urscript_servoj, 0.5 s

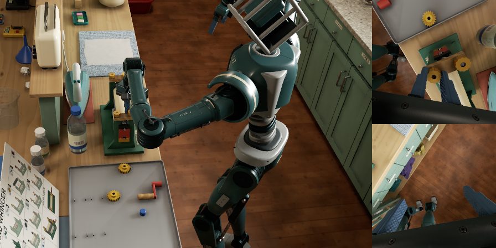R joints 135 74 -106 129 -76 94 -125, 356 -288 1193, 26 1 -96, 0 -100 -1, 110. L joints 77 66 -69 115 -92 100 -39, 407 300 1065, 1 1 -100, 100 6 1, 24. Torso joints 471. Base. Camera -415 1521 2286, 33 -68 -65, -86 -50 9
servoj([2.3495, 1.2957, -1.8467, 2.2543, -1.3208, 1.6472, -2.1894]) # right
rq_move(0) # right
servoj([1.3431, 1.1439, -1.2094, 2.0032, -1.6080, 1.7525, -0.6735]) # left
rq_move(199) # left
set_torso([0.471])
set_base([0.000, 0.000, 0.0000])

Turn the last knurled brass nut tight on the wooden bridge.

servoj([2.3447, 1.2993, -1.8507, 2.2580, -1.3278, 1.6413, -2.1898]) # right
servoj([1.3301, 1.1380, -1.2034, 1.9994, -1.6169, 1.7505, -1.8509]) # left
rq_move(217) # left
set_torso([0.474])
set_base([0.000, 0.000, 0.0002])
